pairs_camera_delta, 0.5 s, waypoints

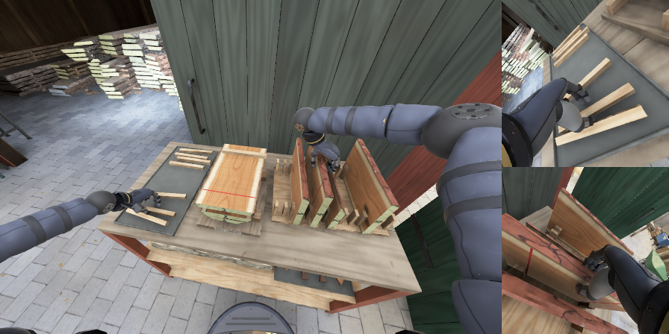R 272 -8 652, 0 71 71, 99 9 -9, 34, tips 15 23 124, 21 71 126, 4 72 125, -12 72 122, -27 74 109. L -418 174 714, 0 70 71, -21 70 -69, 28, tips 15 -25 124, 24 -68 126, 6 -69 126, -10 -40 66, -22 -39 60. Base. Head 0 45. Camera 1498, 0 -71 -71

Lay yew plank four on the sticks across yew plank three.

R: position x=+1 y=+1 z=+1 rotation rx=+0.1 ry=-0.3 rz=-0.4 grip=+1 thumb thumb_x=+0 thumb_y=+0 thumb_z=+0 index index_x=+0 index_y=+1 index_z=+0 middle middle_x=+0 middle_y=+0 middle_z=+0 little little_x=+0 little_y=+0 little_z=+0 | L: position x=+2 y=-2 z=+7 rotation rx=+0.1 ry=+0.0 rz=+0.0 grip=-1 thumb thumb_x=+0 thumb_y=+0 thumb_z=+0 index index_x=+0 index_y=+0 index_z=+0 ring ring_x=+0 ring_y=-1 ring_z=-1 little little_x=+0 little_y=+0 little_z=+0 | base forward=+0 left=+0 turn_left=-0.1
